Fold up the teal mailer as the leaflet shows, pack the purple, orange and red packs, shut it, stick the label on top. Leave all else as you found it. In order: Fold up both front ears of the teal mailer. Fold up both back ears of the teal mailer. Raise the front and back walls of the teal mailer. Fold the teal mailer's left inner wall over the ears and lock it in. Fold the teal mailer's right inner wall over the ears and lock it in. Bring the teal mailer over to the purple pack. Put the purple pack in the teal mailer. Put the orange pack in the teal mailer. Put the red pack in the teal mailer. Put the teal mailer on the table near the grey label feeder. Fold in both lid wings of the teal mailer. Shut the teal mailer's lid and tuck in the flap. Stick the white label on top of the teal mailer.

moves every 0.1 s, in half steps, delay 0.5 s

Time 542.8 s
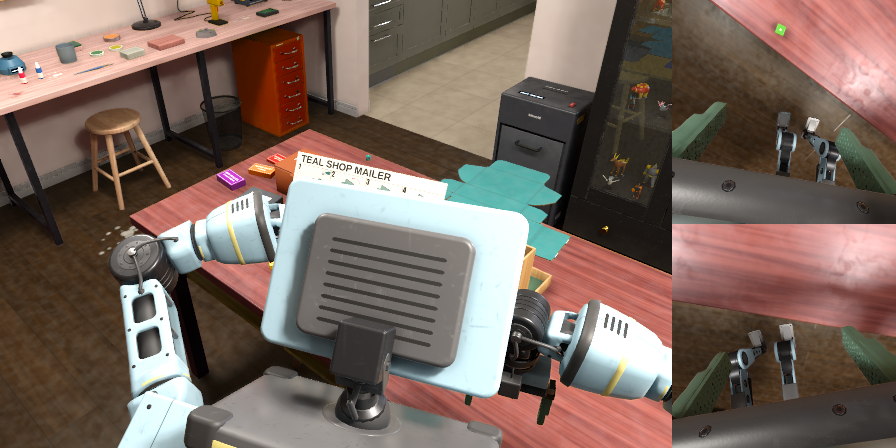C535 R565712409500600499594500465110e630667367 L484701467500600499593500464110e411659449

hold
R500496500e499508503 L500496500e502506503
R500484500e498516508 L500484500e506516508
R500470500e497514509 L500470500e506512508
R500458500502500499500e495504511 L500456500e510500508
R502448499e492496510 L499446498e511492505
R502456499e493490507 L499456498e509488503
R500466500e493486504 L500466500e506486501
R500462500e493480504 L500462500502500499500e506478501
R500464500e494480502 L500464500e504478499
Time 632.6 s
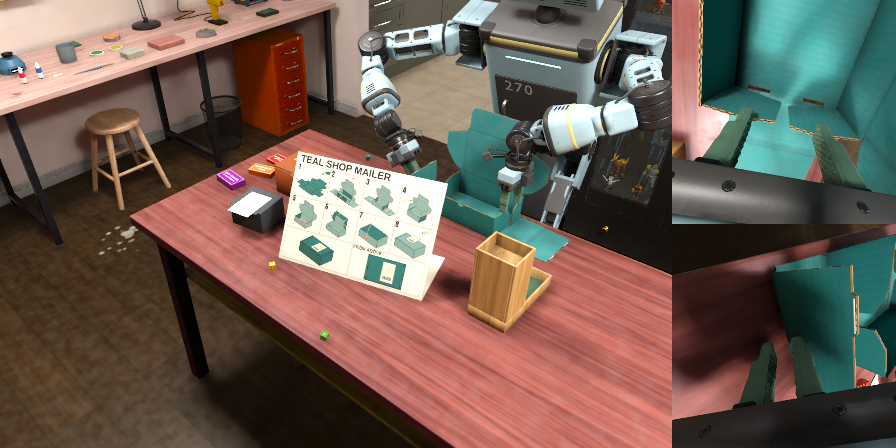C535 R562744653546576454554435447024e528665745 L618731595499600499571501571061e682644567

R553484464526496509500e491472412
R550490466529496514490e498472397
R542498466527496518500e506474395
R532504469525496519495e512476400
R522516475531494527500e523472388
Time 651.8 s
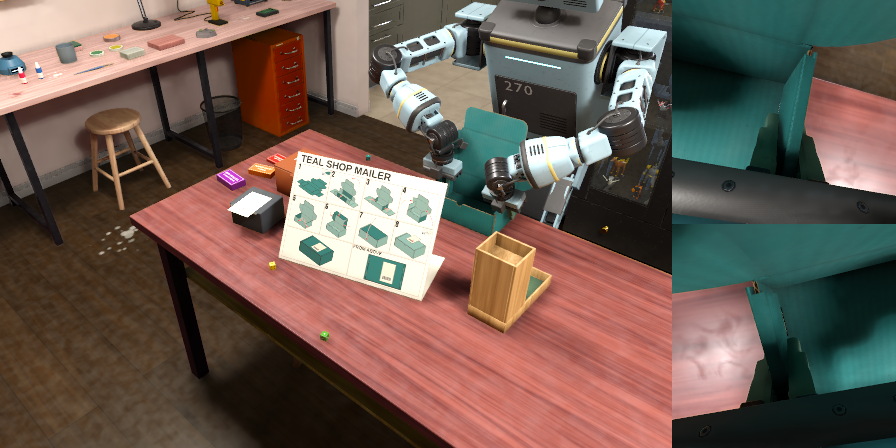C535 R578746637509599511576500435009e534659691 L621745604533587536576499434012e670663572

hold
L503510501
L503518501
L503526501498502497500
L503534501
L503540501
L503546501
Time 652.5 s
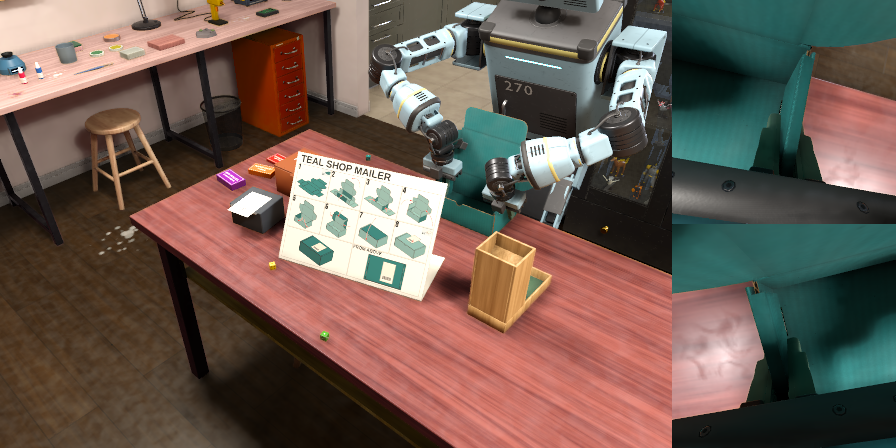C535 R578746637509599511576500435009e534659691 L621745604532587537576500435009e671663572

hold
R498502497500500500500 L498502497500500500500
hold
hold
hold
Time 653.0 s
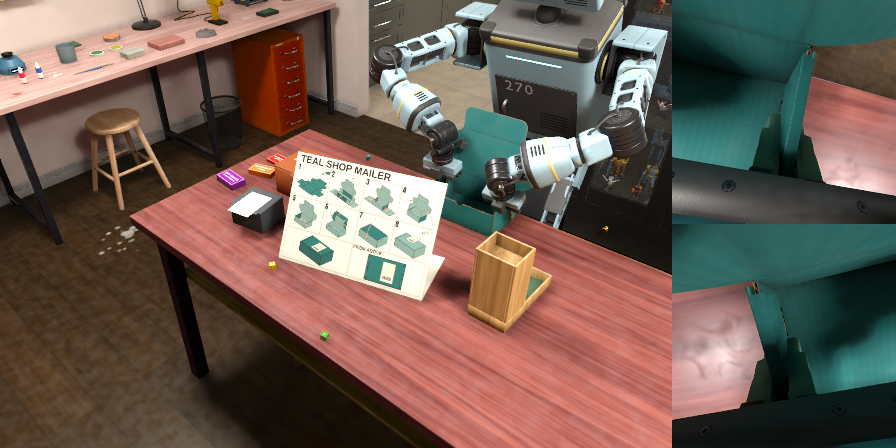C535 R578746638509599511576500435009e534659691 L621745604532587537576500435009e671664572

hold
L504504502500502493500
L507508503498504489504
L511512502497504488500
L510514500497506488500
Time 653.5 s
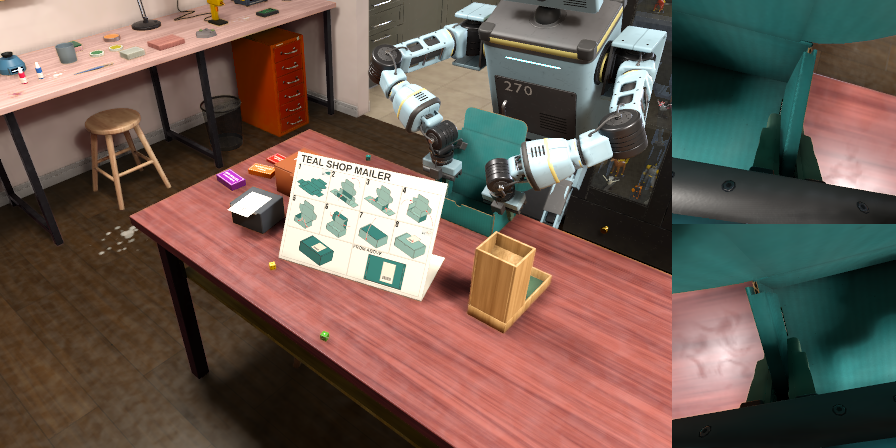C535 R578746637509599511576500435009e534659691 L621746603531588537576500435009e671664572

L510520500
L509528503
L509532503
L511536502
L511536502
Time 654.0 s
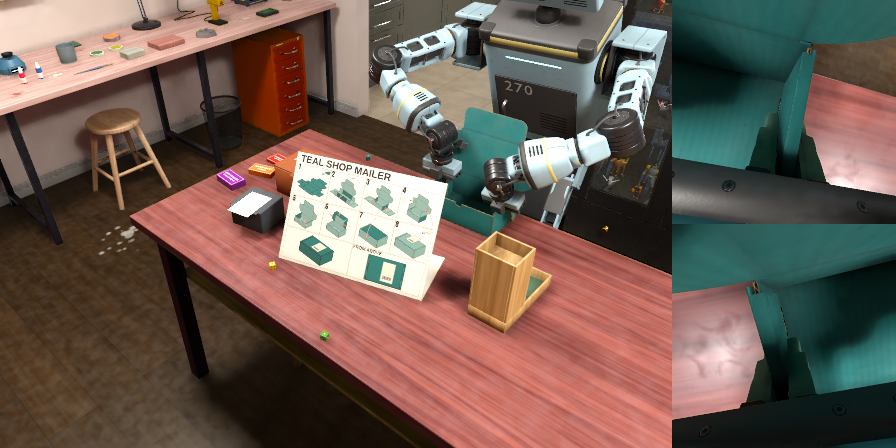C535 R578746637509599511576500435009e534659691 L621746603534587535575497434013e670664572

hold
hold
L513534505
hold
hold
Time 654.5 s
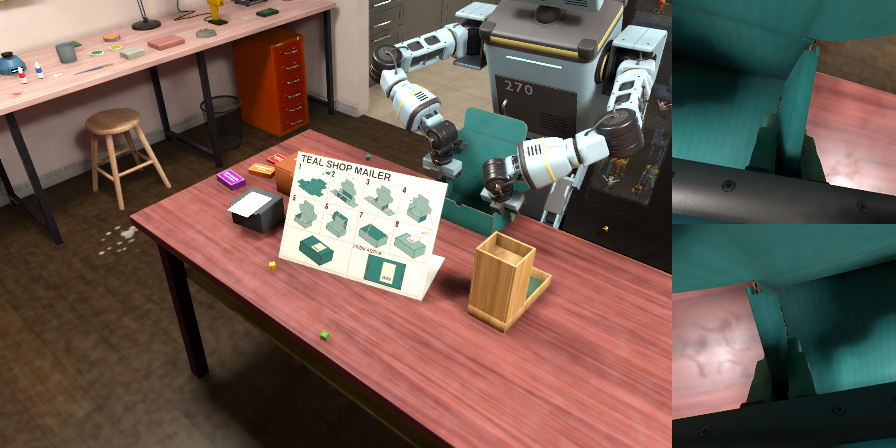C535 R578746637509599511576500435009e534659690 L621747603534588533575496433013e669664573

hold
L505508511505498497509e497502502
L497480514503496508500e515480490
L495438511488498518500e531444481
L494400495472500526500e543410478
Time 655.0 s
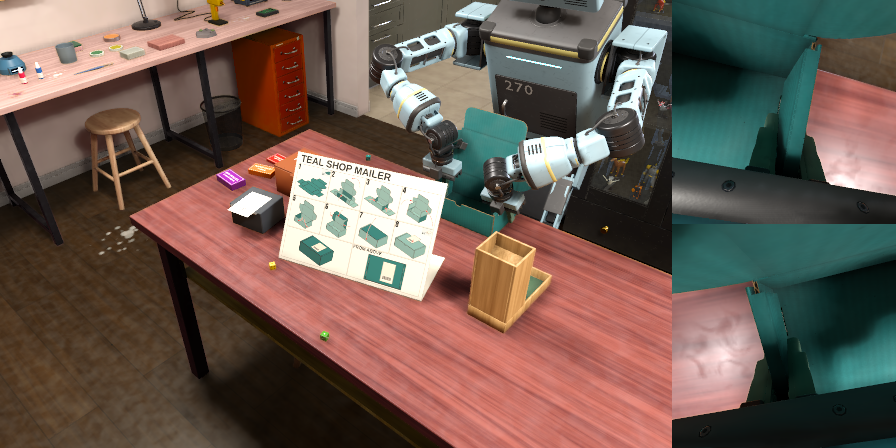C535 R578746637509599511576500435009e534659690 L621747602533589531575496434013e670664573

L504392473469500526500e553404481
L518408449476502521500e562424485
R500502500 L532428423486502512500e576448484
R500498500 L541442407493504504513e580470487
R499474498500498500500 L526444414495506503500e563472493
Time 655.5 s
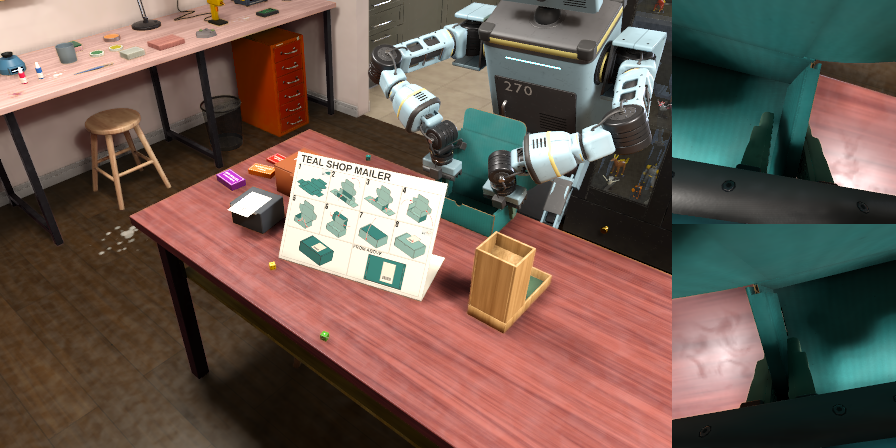C535 R578746637509599511576500435009e534659691 L620741604524593528576499435022e673658570

R493446500500494500500 L504440442495506506529
R472442524499486498500 L466448499493508507500
R451456555501480497500 L436460548492508506530
R438470576500478500500 L421466573492508506500e420474521
R440482579500482500500 L425470571493506504500
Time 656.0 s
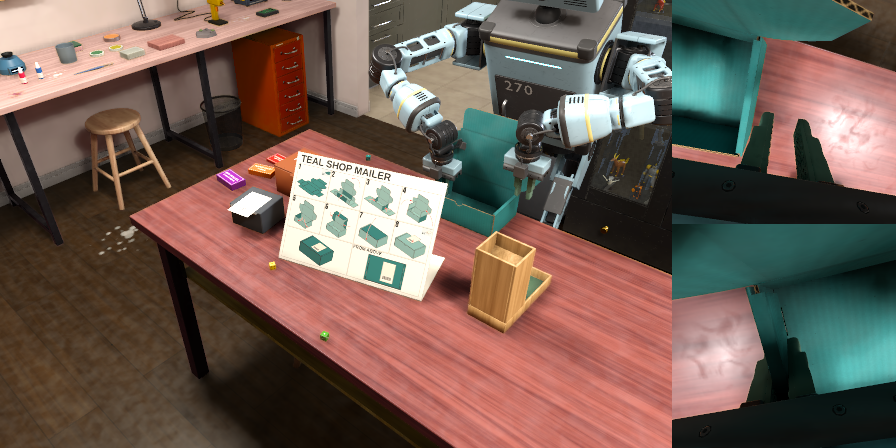C535 R578746637509599511576500435009e534659691 L626718588508599509575500434028e692640565

R466492550500490500500 L453482544496504505500
R491498516
hold
R502500499502500499500
hold
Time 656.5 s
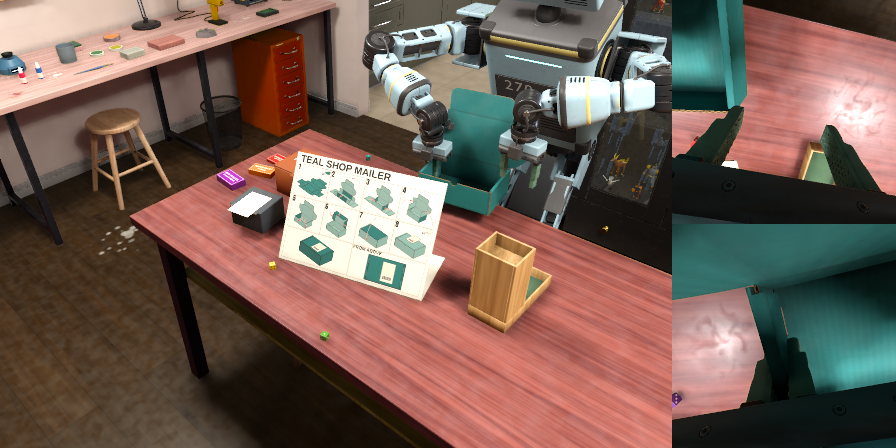C535 R568733647508599512584500446009e529651704 L615704590502600502570500429079e686633568

L499500503
hold
hold
R502500499 L502502499
R503500501
